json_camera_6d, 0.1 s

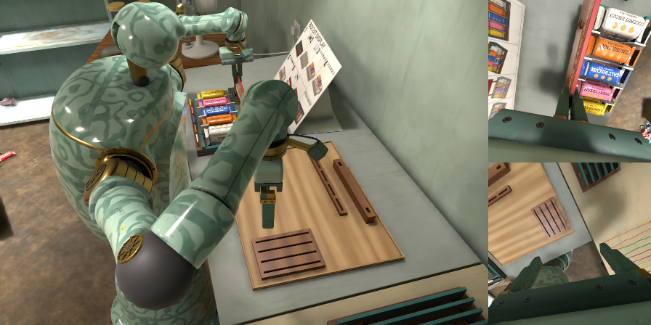R 45 68 714, 3 75 66, -3 66 -75, 110. L -24 -302 1348, 4 75 66, -98 16 -12, 5. Base. Camera 838, -3 -75 -66
{"right": {"position": [0.045, 0.068, 0.714], "rotation": [0.999, -0.006, -0.043, -0.028, 0.662, -0.749], "gripper": 0.110}, "left": {"position": [-0.024, -0.302, 1.348], "rotation": [0.199, 0.640, -0.742, -0.979, 0.161, -0.124], "gripper": 0.005}, "base": [0.000, 0.000, 0.000]}

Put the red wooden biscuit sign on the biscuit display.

{"right": {"position": [0.045, 0.068, 0.714], "rotation": [0.999, -0.006, -0.043, -0.028, 0.662, -0.749], "gripper": 0.110}, "left": {"position": [-0.025, -0.298, 1.352], "rotation": [0.202, 0.642, -0.740, -0.979, 0.161, -0.127], "gripper": 0.000}, "base": [0.000, 0.000, 0.000]}
